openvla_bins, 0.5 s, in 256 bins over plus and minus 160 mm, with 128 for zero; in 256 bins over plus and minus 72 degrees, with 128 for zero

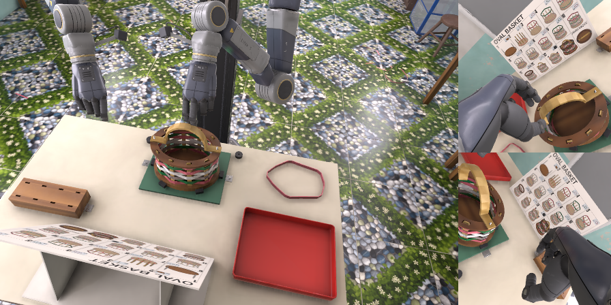R -338 -109 840, -7 63 77, 33 75 -58, 25, tips 16 19 107, 16 74 108, 6 44 74, -10 40 66, -21 39 60. L -92 -102 807, -7 63 77, 16 -76 63, 31, tips 15 -24 124, 23 -70 125, 6 -71 125, -10 -40 66, -22 -39 59. Base. Camera 813, 7 -63 -77

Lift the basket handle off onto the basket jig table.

119 130 116 127 126 126 64 129 129 128 128 128 128 128 128 128 128 128 128 128 128 128 111 130 120 128 128 128 86 128 129 128 128 127 128 128 128 129 128 128 128 129 128 128 128 128 128
